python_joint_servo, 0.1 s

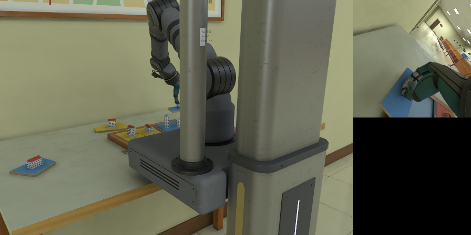R joints -4 45 -30 89 -23 46 98, 491 -246 76, 1 0 -100, -16 -99 0, 23, tips 13 22 105, 17 57 105, 3 57 105. Torso joints 539. Base. Camera -530 552 378, 77 -58 -27, -60 -80 0
arm.servo_j([-0.076, 0.778, -0.523, 1.560, -0.394, 0.811, 1.706])
arm.gripper.move(0.023)
arm.move_thumb(0.013, 0.022, 0.105)
arm.move_index(0.017, 0.057, 0.105)
arm.move_middle(0.003, 0.057, 0.105)
torso.move(0.539)
base.move(0.000, 0.000, 0.000)

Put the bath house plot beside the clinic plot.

arm.servo_j([-0.173, 0.585, -0.614, 1.883, -0.496, 0.699, 1.771])
arm.gripper.move(0.008)
arm.move_thumb(0.013, 0.026, 0.104)
arm.move_index(0.017, 0.055, 0.105)
arm.move_middle(0.003, 0.055, 0.105)
torso.move(0.538)
